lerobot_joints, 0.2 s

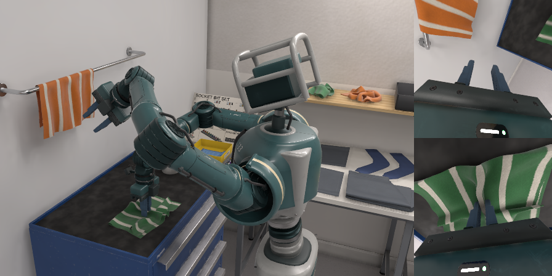R joints 94 8 -109 82 -83 73 77, 465 15 174, 0 0 -100, -9 -100 0, 12. L joints 149 46 -116 107 -89 70 149, 515 203 566, 76 -1 -65, -65 1 -76, 40. Torso joints 478. Base. Camera -194 1126 973, 34 -86 -37, -93 -37 2
{"right_j1.pos": 94.0, "right_j2.pos": 7.9, "right_j3.pos": -108.6, "right_j4.pos": 81.8, "right_j5.pos": -83.1, "right_j6.pos": 72.5, "right_j7.pos": 77.1, "right_grip.pos": 10, "left_j1.pos": 149.0, "left_j2.pos": 45.6, "left_j3.pos": -115.8, "left_j4.pos": 106.8, "left_j5.pos": -88.6, "left_j6.pos": 69.7, "left_j7.pos": 149.1, "left_grip.pos": 36, "t1.pos": 478.4, "forward.pos": 0.0, "left.pos": 0.0, "turn_left.pos": 0.0}

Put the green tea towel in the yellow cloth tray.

{"right_j1.pos": 93.5, "right_j2.pos": 8.0, "right_j3.pos": -108.8, "right_j4.pos": 81.4, "right_j5.pos": -82.9, "right_j6.pos": 72.4, "right_j7.pos": 76.6, "right_grip.pos": 8, "left_j1.pos": 148.9, "left_j2.pos": 45.5, "left_j3.pos": -115.8, "left_j4.pos": 106.7, "left_j5.pos": -88.6, "left_j6.pos": 69.7, "left_j7.pos": 149.0, "left_grip.pos": 36, "t1.pos": 478.1, "forward.pos": -0.1, "left.pos": -0.1, "turn_left.pos": 0.0}
